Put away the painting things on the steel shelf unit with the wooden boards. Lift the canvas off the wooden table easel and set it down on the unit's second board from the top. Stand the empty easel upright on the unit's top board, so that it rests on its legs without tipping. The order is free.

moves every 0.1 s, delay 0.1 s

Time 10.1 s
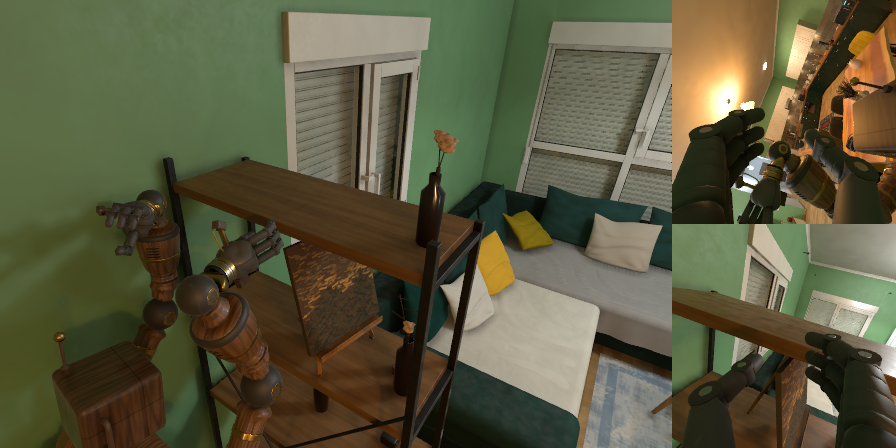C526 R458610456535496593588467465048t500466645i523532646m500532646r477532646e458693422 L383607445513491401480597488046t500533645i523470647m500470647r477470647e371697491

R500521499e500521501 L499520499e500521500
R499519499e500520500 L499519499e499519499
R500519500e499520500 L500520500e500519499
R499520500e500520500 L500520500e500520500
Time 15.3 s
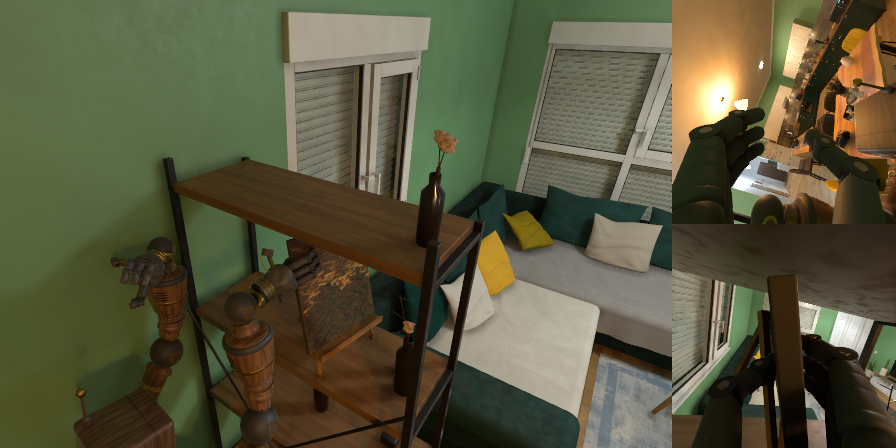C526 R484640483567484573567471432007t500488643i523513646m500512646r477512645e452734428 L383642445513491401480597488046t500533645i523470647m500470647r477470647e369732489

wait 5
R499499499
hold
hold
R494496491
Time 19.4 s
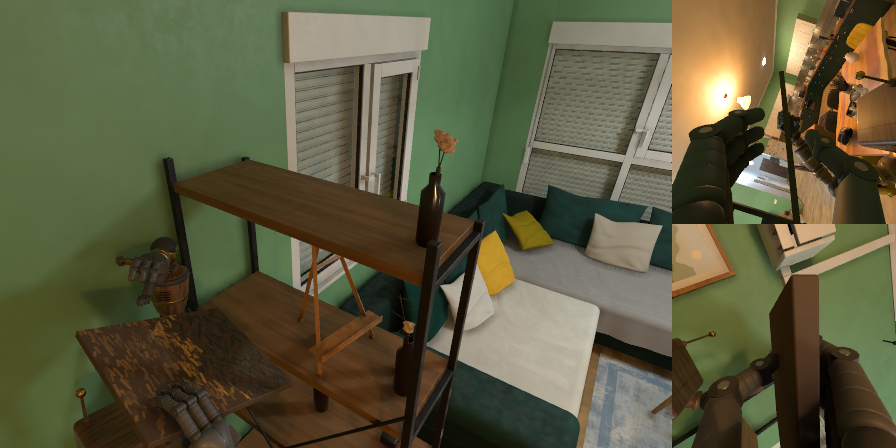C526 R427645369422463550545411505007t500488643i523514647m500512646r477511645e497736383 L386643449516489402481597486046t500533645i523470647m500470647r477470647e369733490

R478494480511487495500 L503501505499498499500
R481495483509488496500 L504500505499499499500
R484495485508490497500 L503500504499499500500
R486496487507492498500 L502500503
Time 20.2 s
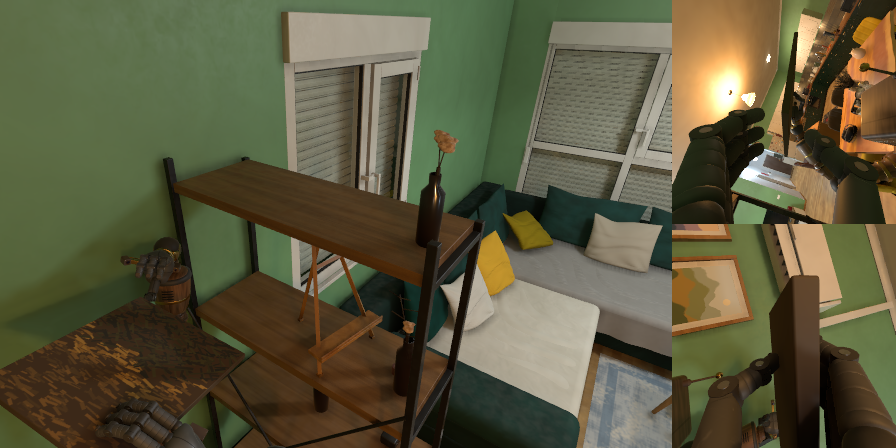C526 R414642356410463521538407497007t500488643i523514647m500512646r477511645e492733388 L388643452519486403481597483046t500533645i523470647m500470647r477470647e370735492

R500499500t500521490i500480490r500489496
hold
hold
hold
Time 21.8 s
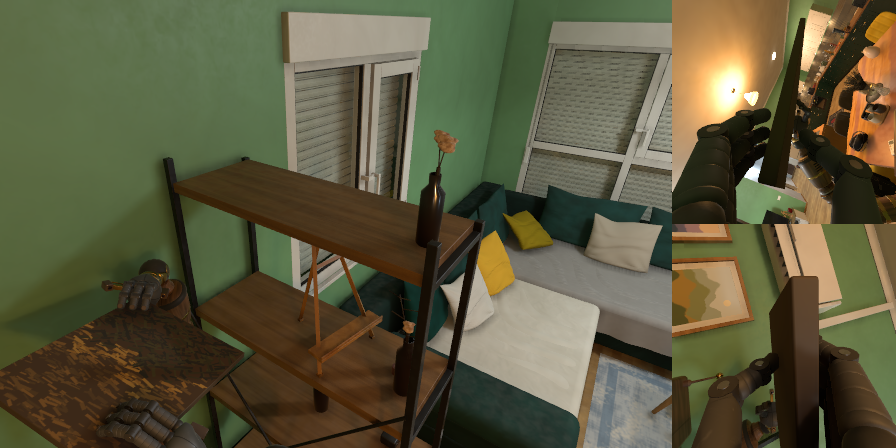C526 R414642356409463520538407497007t500488643i523513646m500512646r477511646e492733388 L392641422522482404481596478031t500526645i523477647m500477647r477477647e381737487

L501498494t500495500i500505500m500505500r500505500
Lt500495500i500505500m500505500r500505500
Lt500495500i500505500m500505500r500505500
Lt500495500i500505500m500505500r500505500
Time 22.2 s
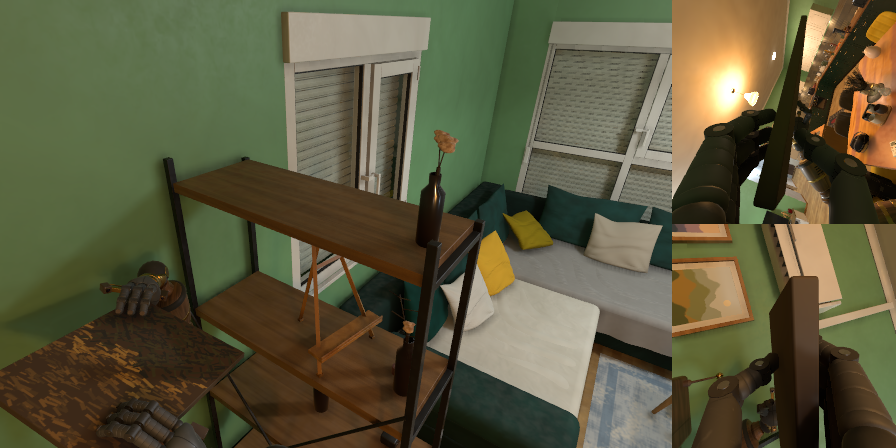C526 R414642356409463520538407498007t500488643i523513646m500512646r477511646e492733388 L392641420522482404481596478020t500521645i523483647m500483647r477483647e382736485

Lt500495500i500505500m500505500r500505500
Lt500495500i500505500m500505500r500505500
Lt500495500i500506500m500506500r500505500
Lt500499500i500501500m500501500r500501500
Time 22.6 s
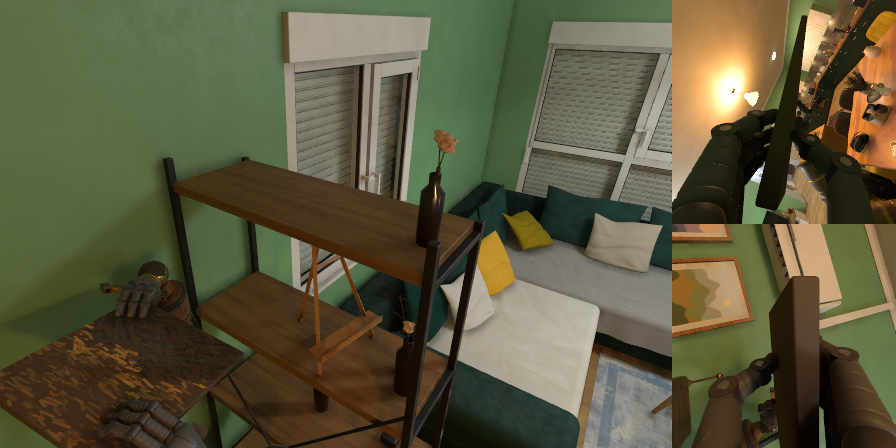C526 R415642356409463520538407498007t500488643i523513646m500512646r477511646e492733388 L392641420522482404481596478011t500516645i523488647m500488647r477488647e382736485

Lt500488495i500506497m500506497r500506497
Lt500477488i500511494m500511494r500511494
Lt500470482i500516492m500516492r500516492
Lt500472483i500515493m500515493r500515493
Rt500516493i500484492m500488494r500492496 Lt500472484
Rt500505498i500495498m500496498r500497499
Rt500499500i500501500m500501500r500501500
Rt500498500i500502500m500502500r500502500
Rt500497500i500503500m500503500r500503500
Rt500497500i500504500m500504500r500504500
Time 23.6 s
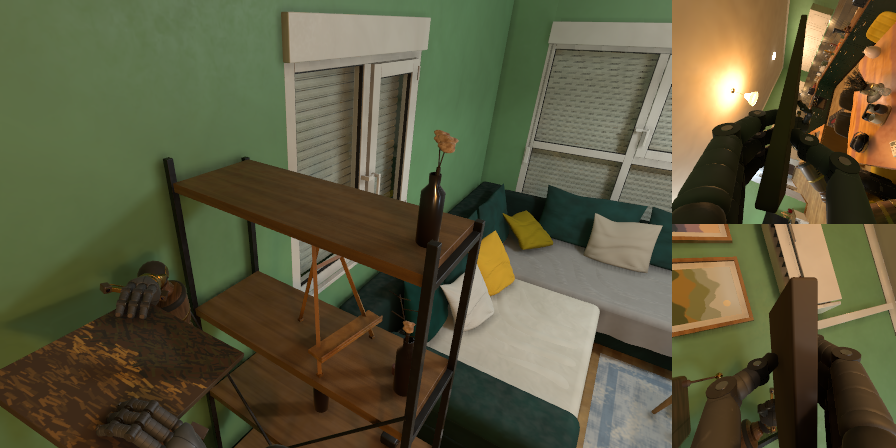C526 R414642356409462520538407497011t500485644i523516647m500514646r477513646e492733388 L392641420522482404481596478007t500514644i523489646m500490646r477490646e382736485

Rt500486500i500512500m500513500r500514500
Rt500482500i500512500m500513500r500515500
Rt500481500m500511500
Rt500486500i500505500
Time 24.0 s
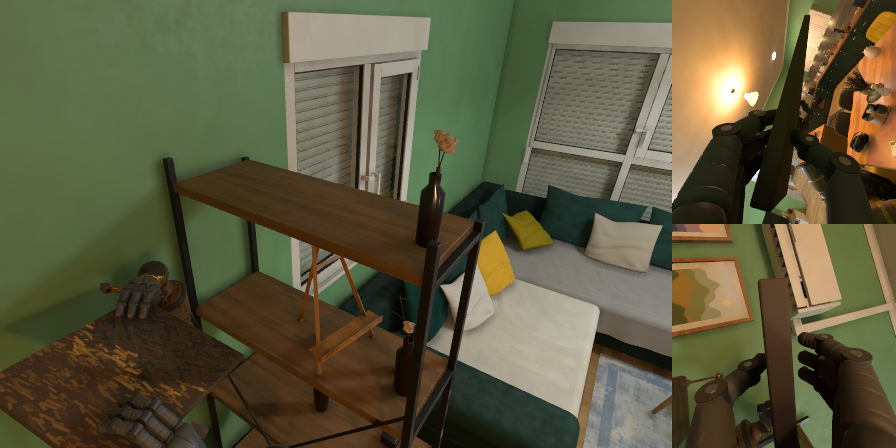C526 R415642356409462520538407497037t500471644i523526647m500526646r477525646e492733388 L392641420522482404480596478007t500514644i523489646m500489646r477490646e382736485

Rt500491500
hold
Rt500499501r500501501
Rt500502501 Lt500473485i500517492m500516492
Rt500504501
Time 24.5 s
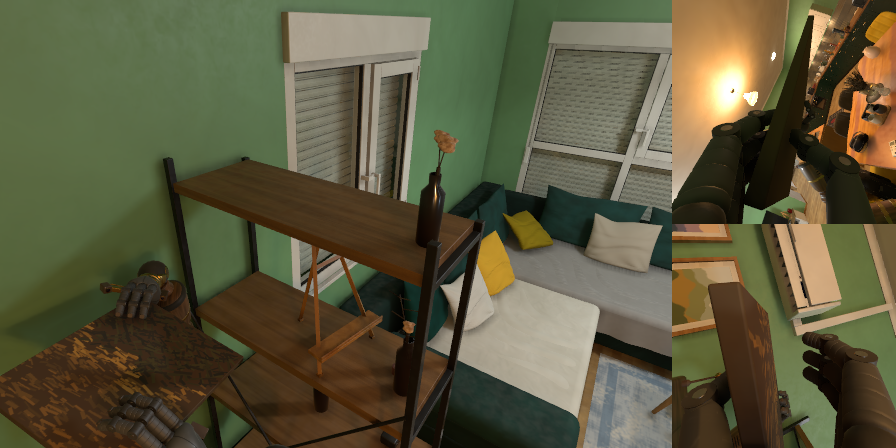C526 R415642356409462520538407497052t500460644i523529647m500529646r477530646e492733388 L392641420522482404480596478007t500514644i523489647m500489646r477489646e381736485

Rt500505501
R501500499t500506501
R508503498t500506500
R516507496t500506500
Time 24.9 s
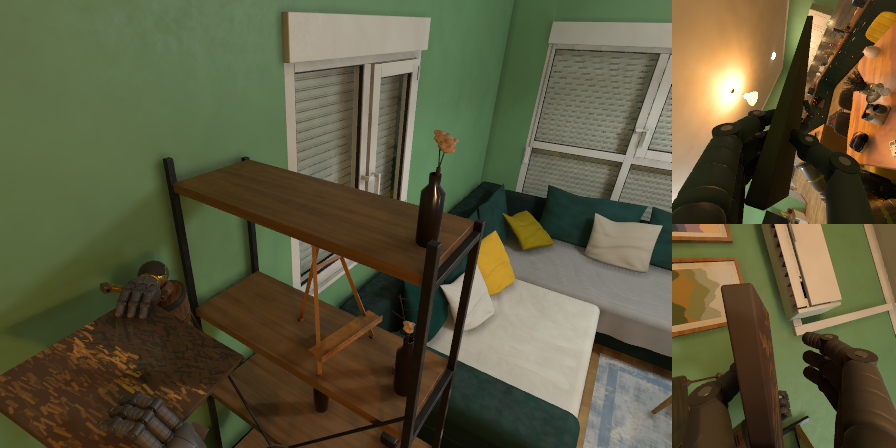C526 R415642356409462520538407497048t500464646i523529647m500529646r477530647e492733388 L392641420522482404480596478007t500514644i523489647m500489646r477489646e381736485

R524510494t500505499
R529511493t500505499
R532513492 L500498498498501499500
R536515492499500500500 L500496496496502497500
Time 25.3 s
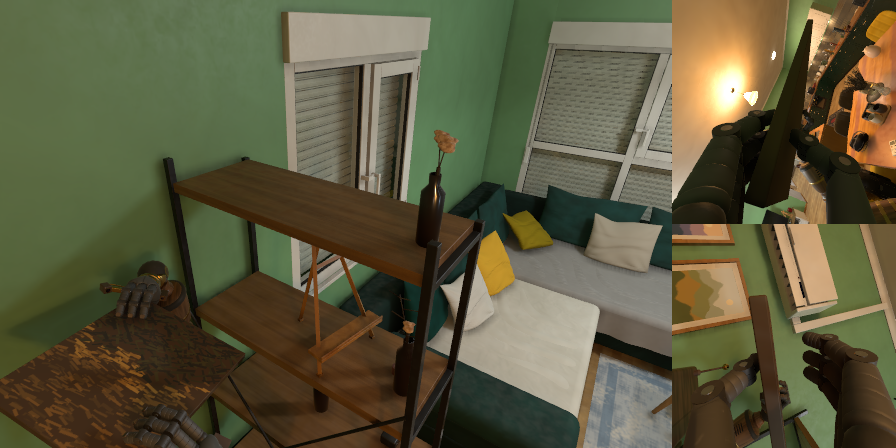C526 R426646354410462520538408497043t500468645i523529647m500529646r477530647e499739384 L392641420522482404481596478007t500514644i523489647m500489646r477489646e381736485

R542516496498502501500 L502494494494503495500
R546516502496505501500t500501500 L503493493493503494500
R544514513494508503500t500499500 L503492492492503493500
R538511525491511504500 L502491492490503491500t500474486
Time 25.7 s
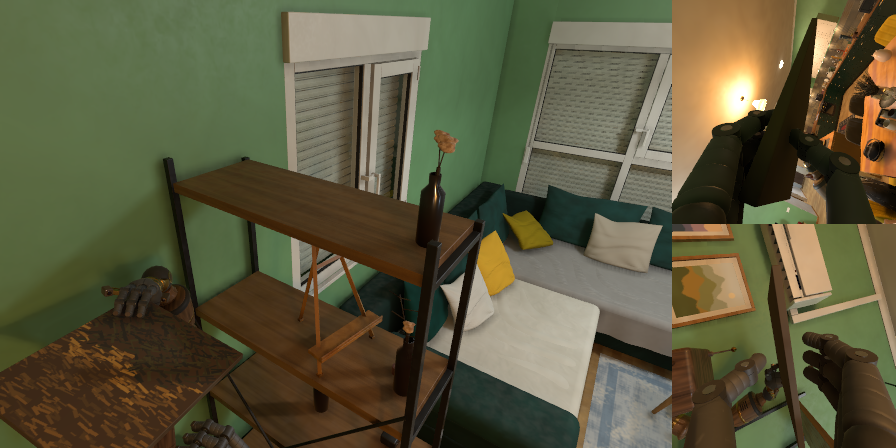C526 R445653354412461526540408499041t500470645i523529647m500529646r477530647e509751375 L393638417517473405487595471007t500513644i523489647m500489646r477489646e385738484

R528507534489513505500 L501491493488504490500
R522503538489514505500 L501494495486504490500
R517500540490515505500 L501499498485504489500
R514499541490515506500 L501506503484503489500
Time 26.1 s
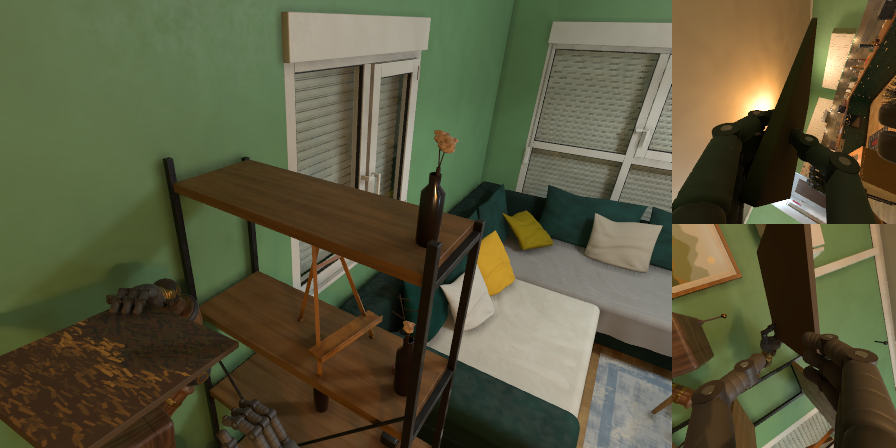C526 R457656369422461548547412504042t500469645i523529647m500529646r477530647e513758372 L394635414506456411498590455007t500513644i523489647m500489646r477489646e392744483

R511498542490515507500 L498516512483502489500
R509497542490515507500 L495526520483500489500
R507497543490515507500 L494535528485499490500
R507497543491515507500 L493540531486498492500
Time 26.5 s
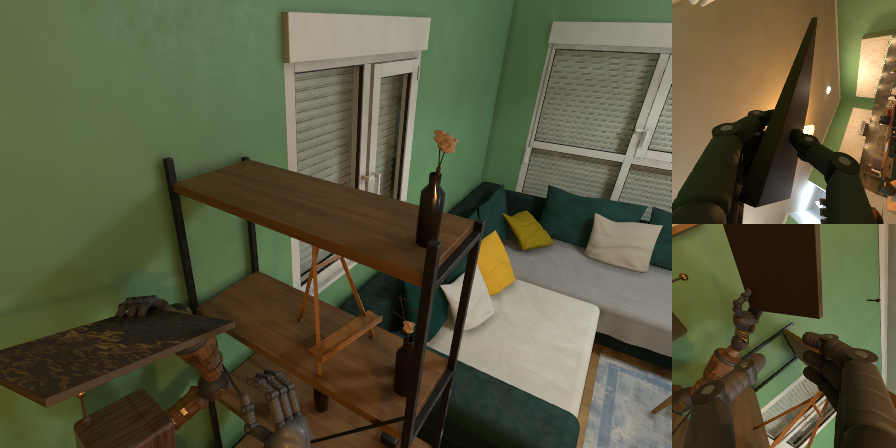C526 R463655388439463570557418506042t500469645i523529647m500529646r477530647e512756378 L392643421496436424511576436007t500513644i523489647m500489646r477489646e404761483

R506496543492515508500 L492542531487498493500
R506496543492516508500 L492543530488498494500
R505496542493516508500 L492543530489497495500
R504496541493515509500 L492542531490497496500
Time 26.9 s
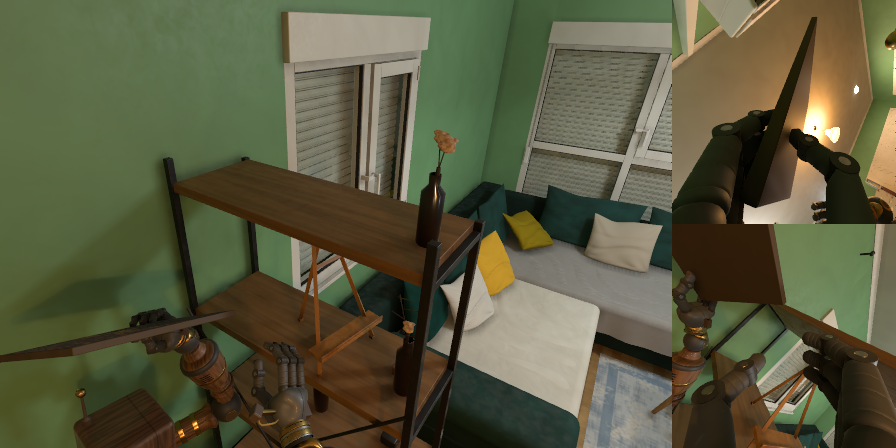C526 R467654408461467586567425502042t500469645i523529647m500530646r477530647e507752388 L389662435492423437521561423007t500513644i523489647m500489646r477489646e412787484

R504497542493515509500 L491542530491497497500
R504497542494515509500 L491543529491497498500
R503497541495515510500 L491544527492496498500
R503498540495516511500 L490545525493496498500
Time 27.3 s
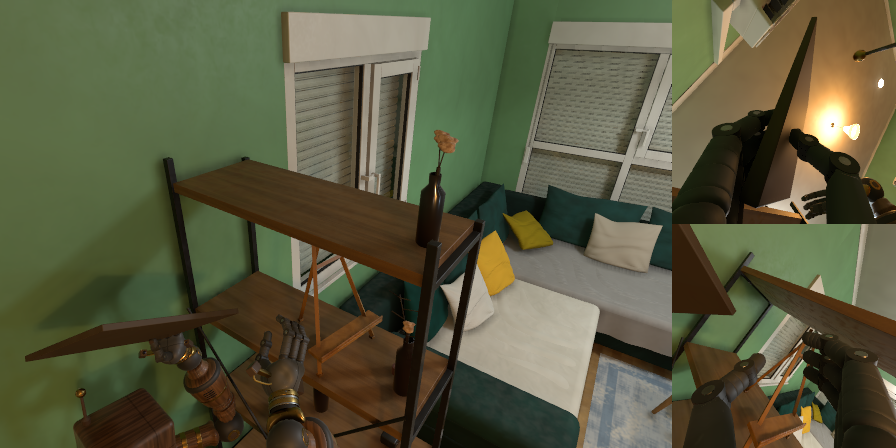C526 R469653427485472595576435493042t500469645i523529647m500530646r477530647e499747401 L385682449492415448527549417007t500513644i523489647m500489646r477489646e412811483

R503498540495516510500 L489546523495496498500
R503498539496515510500 L487545521496495497500t500475487i500518491m500517492r500516493
R503498539497515510500 L486540516498496495500
R503499538497516510500 L485534509499498492500
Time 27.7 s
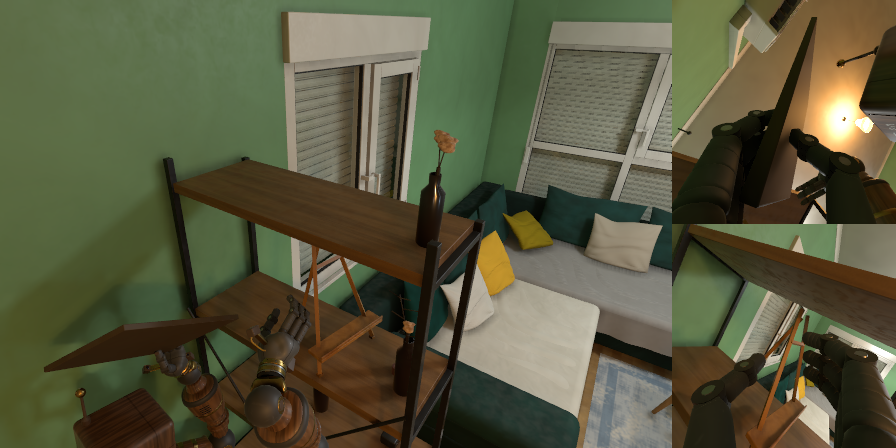C526 R472653444511479597582447479042t500469645i523529647m500530646r477530647e486744415 L380702459493412453535542416007t500513644i523489647m500489646r477489646e402835484

R502500536497516510500 L484525504501499490500
R502500535497516510500 L485517500502499489500
R501501534497516508500 L486512499503499489500
R502501532497516506500 L487509499504499489500
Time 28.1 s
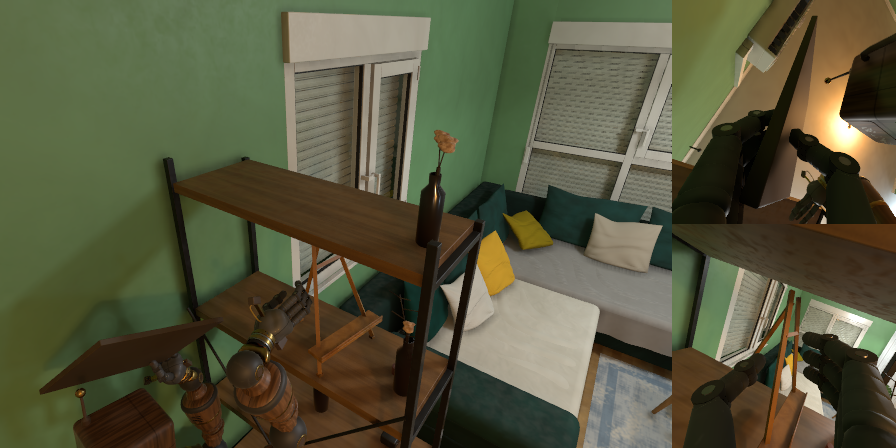C526 R473653461536488592582458462042t500469645i523529647m500530646r477530647e471742426 L373713461481415451542538418007t500513644i523489646m500489646r477489646e394847483

R502501528498514505500 L489507499504498490500
R501501524499513504500 L491505499503498491500
R501502519499511503500 L493504498503498493500
R501501516498509502500 L495503498503499495500
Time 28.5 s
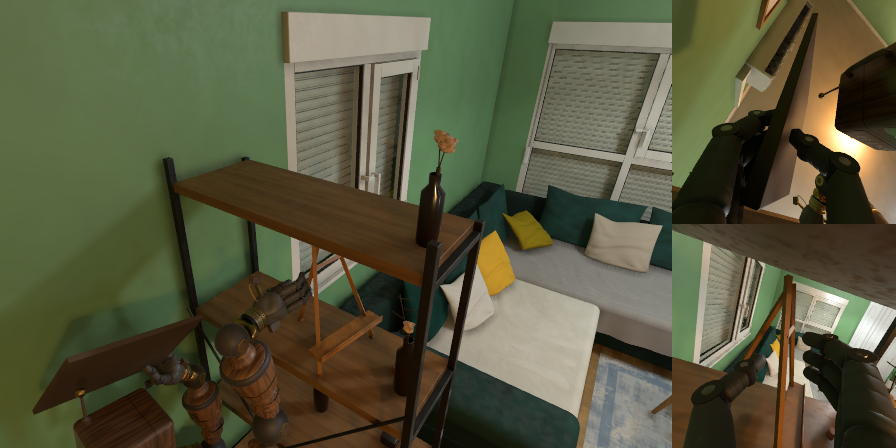C526 R474654472555494583576462447042t500469645i523529647m500530646r477530647e459742432 L368716460471422445549537421007t500513644i523489646m500489646r477489647e392847485

R501501513498508501500 L497501499501499497500
R500501509499506501500
R500500505
R500499501500501500500
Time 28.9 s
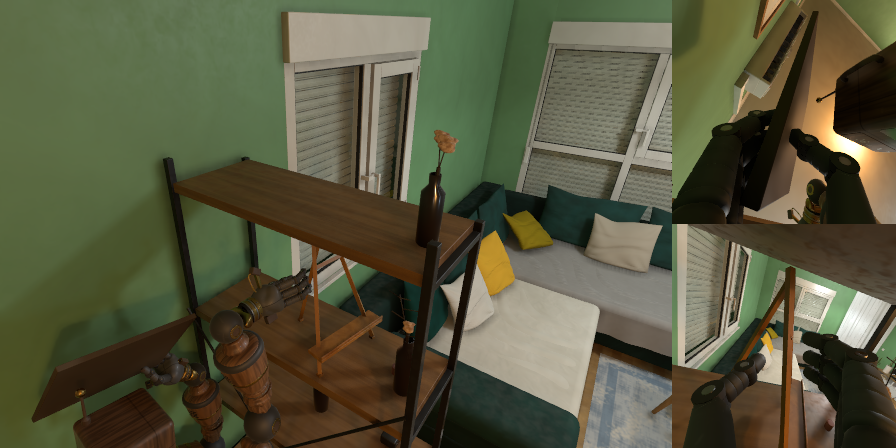C526 R475655478563497577571462440042t500469645i523529647m500530646r477530647e453741434 L367717460469424443552537423007t500513644i523489646m500489646r477489647e391847486

hold
R500500499
R501500501
R509500507
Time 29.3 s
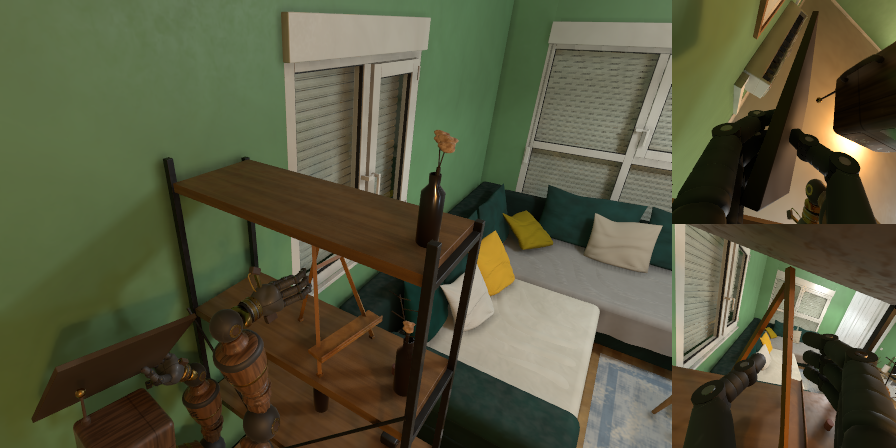C526 R475655478564497577571462440042t500469645i523529647m500530646r477530647e452741434 L367717460469424443552537423007t500513644i523489646m500489646r477489647e391847486

R517500514
R522500519
R523499522t500504500i500496500m500496500r500495500
R522499522i500495500r500494500
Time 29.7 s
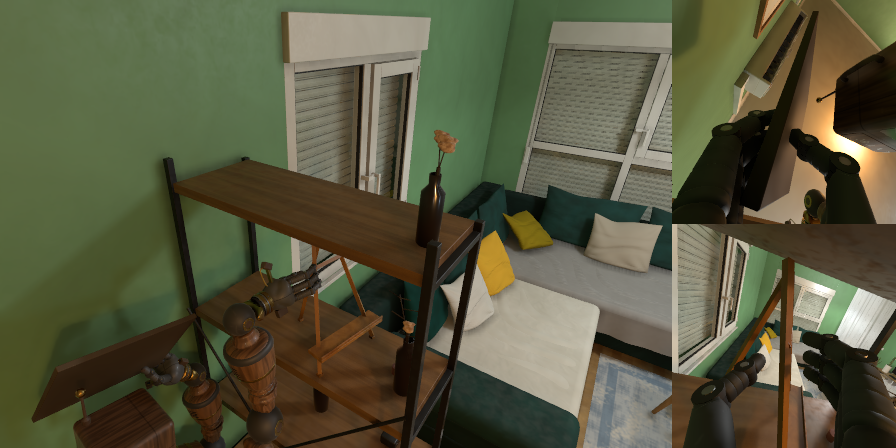C526 R483655485564497577571462440042t500469645i523529647m500529646r477530647e455741434 L368717460469424443552537423007t500513644i523489646m500489646r477489647e391847486

R521499519t500505500i500495500m500496500r500494500
R518500516t500505500i500495500m500496500r500494500
R515500514t500504500i500495500m500496500r500494500
R511499511t500504500i500495500m500496500r500494500
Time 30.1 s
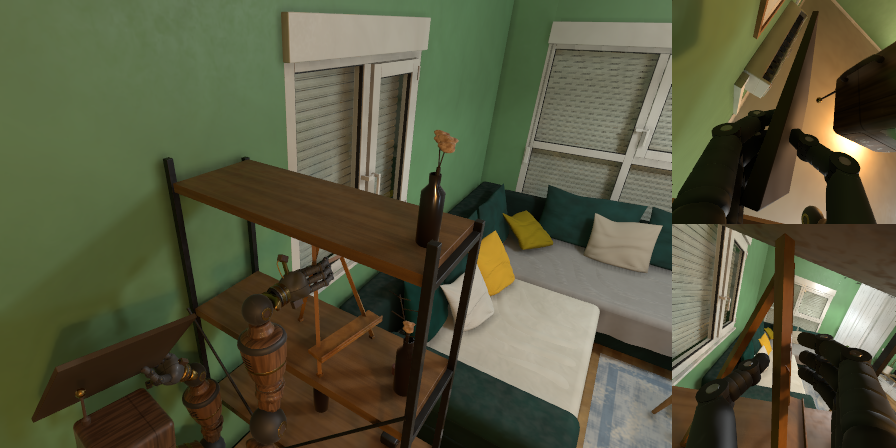C526 R491655493564497577571462440032t500475645i523523647m500524646r477522647e457741432 L367717460469424443552537423007t500513644i523489646m500489646r477489647e391847486

R508499508t500504500i500495500m500496500r500494500
R504499504t500504500i500495500m500496500r500494499
Rt500504500i500495500m500496500r500494499 Lt500476488r500517492
Rt500504500i500495500m500496500r500494500
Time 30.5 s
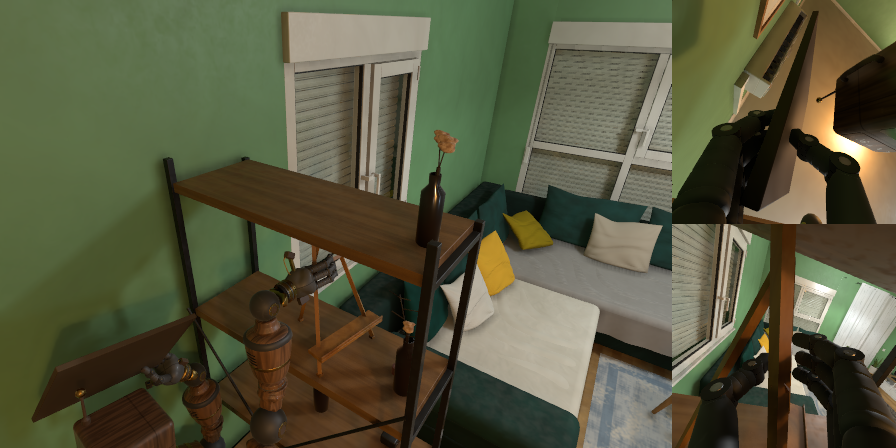C526 R494655496564497577571462440023t500479645i523517647m500520646r477515647e458740431 L367717460469424443552537423007t500513644i523489646m500489646r477489647e391847486

Rt500504500i500495500m500496500
Rt500504500i500495500m500496500r500496500
Rt500504500i500495500m500496500r500495500
Rt500504500i500495500m500496500r500495500
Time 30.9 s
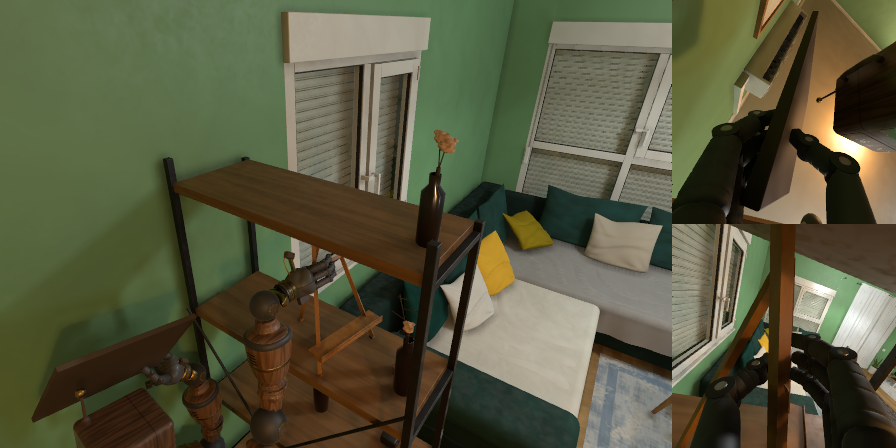C526 R494655496564497577571462440015t500483645i523512647m500516646r477510647e458740431 L367717460469424443552537423007t500513644i523489646m500489646r477489647e391847486

Rt500504500i500495500m500501500r500495500
Rt500504500i500495500m500501500
Rt500504500i500496500
Rt500504498i500498499m500496499r500498499
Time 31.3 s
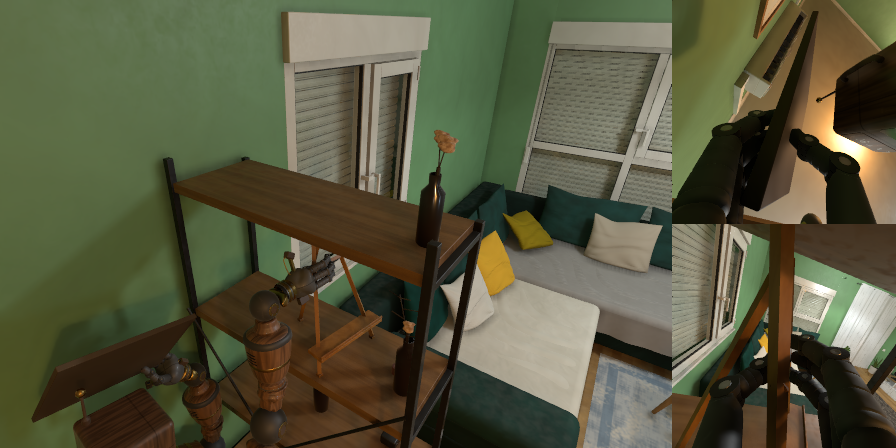C526 R494655496564497577571462440011t500487645i523506647m500516647r477505647e458740431 L367717460469424443552537423007t500513644i523489646m500489646r477489647e391847486

Rt500511495i500495497m500492498r500494497
R501498499t500512494i500495497m500491497r500494497 L500499499499500500500
R500496499i500495498m500491497r500494498
R500494498m500490497
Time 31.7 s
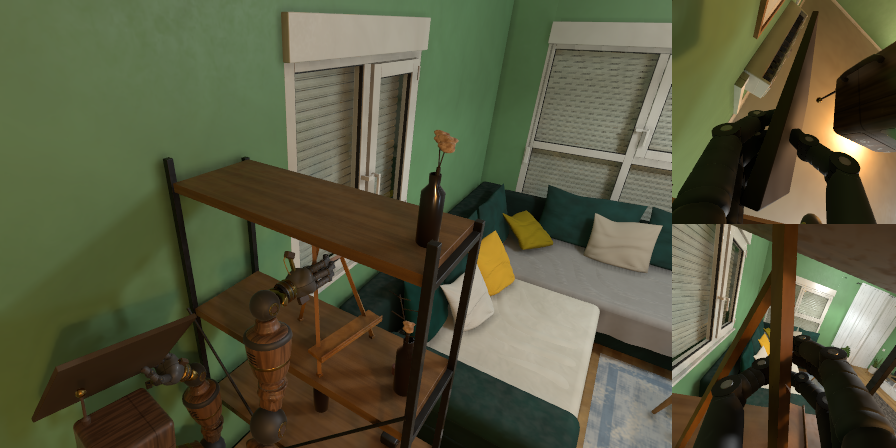C526 R494655497564497577571462440007t500490644i523501644m500515647r477500644e458740431 L367717460469424443552537423007t500513644i523489646m500489646r477489647e392847486

R499492498t500513494i500497499m500488496r500497499
R498491499t500516492i500496498m500487495r500496498
R498491499t500517490i500496497m500484494r500496497
R498492499t500518490i500495497m500482493r500495497
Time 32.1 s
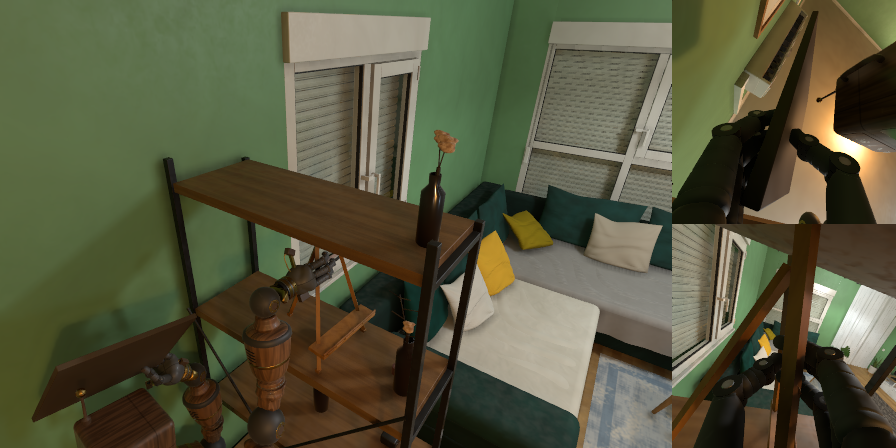C526 R494652497564497577571462440006t500492643i523497643m500516647r477495643e457737429 L368717460469424443552537423007t500513644i523489646m500489646r477489647e392847486

R499493499t500519489i500495497m500479491r500495497
Ri500495498m500479491
Ri500494497r500497499
Rt500517489i500495498m500485494
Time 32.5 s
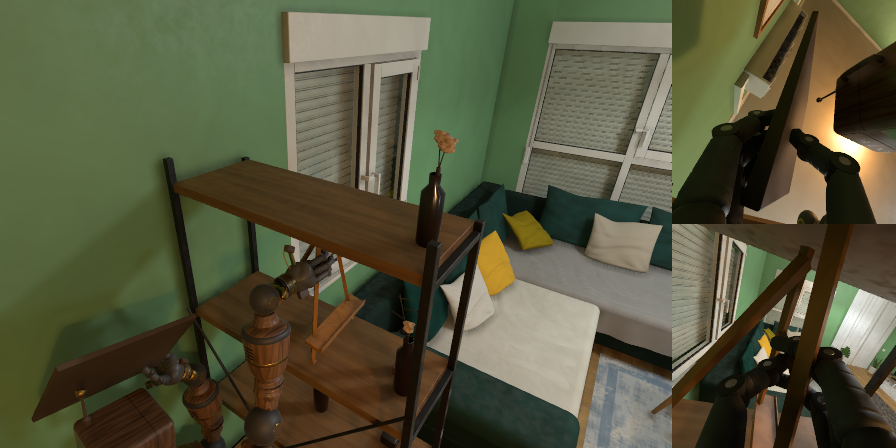C526 R494650496564497577571462440000t500498640i523495641m500511646r477490640e455734426 L367717460469424443552537423007t500513644i523489646m500489646r477489647e392847486

hold
R498498498500499500500r500499500 Lr500518491
R495498492500497499500
R492497486499495497500
